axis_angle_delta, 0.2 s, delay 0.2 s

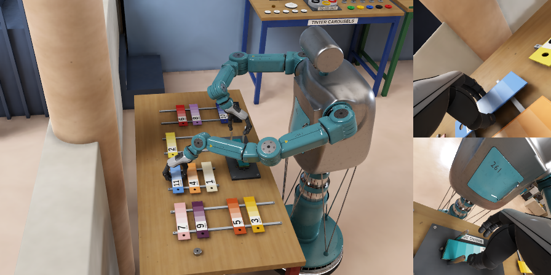R 403 -54 126, 0 0 -100, -90 43 0, 51, tips 15 14 124, 21 79 125, 4 80 125. L 705 114 24, 0 0 -100, -100 1 0, 40, tips 15 -20 124, 21 -74 125, 4 -75 125. Base. Camera 822 1532 1333, -13 -78 -61, -99 15 2

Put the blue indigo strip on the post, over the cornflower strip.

right position: 0.1 -3.5 -0.1; rotation: 0.00 0.02 -1.00 17.6; gripper: 5.1; thumb: 0.0 0.0 0.0; index: 0.0 0.0 0.0; middle: 0.0 -0.1 0.0
left position: -5.0 -1.9 3.6; rotation: 0.60 0.60 0.53 0.1; gripper: 2.5; thumb: 0.1 -1.6 -0.3; index: 0.0 1.0 -0.2; middle: 0.0 0.5 -0.1
